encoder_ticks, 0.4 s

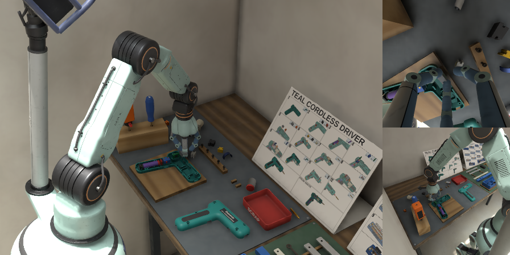R joints -25 26 109 -7 37 90, 410 194 41, 1 0 -100, 50 -87 1, 24, tips 0 -17 147, 21 12 147, -14 10 147. Torso joints 256. Base. Camera -339 -1124 1263, 41 69 -59, 86 -51 0
1769,2343,3288,1970,2467,3072,24,0,-17,147,21,12,147,-14,10,147,256,0,0,2048

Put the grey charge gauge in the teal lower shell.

1769,2344,3288,1970,2465,3072,9,0,-14,145,21,13,147,-11,4,144,256,0,0,2048
